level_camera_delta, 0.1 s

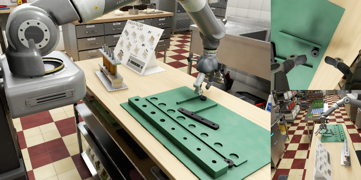R 324 477 982, 1 100 2, 67 -2 74, 49, tips 0 -37 159, 30 125 157, 0 35 161, -30 123 158. Base. Camera 1375, 0 44 90, 100 0 0

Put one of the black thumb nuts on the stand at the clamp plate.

R502515498500501499501t500499500i500500500m500500500r500502498 B500500500
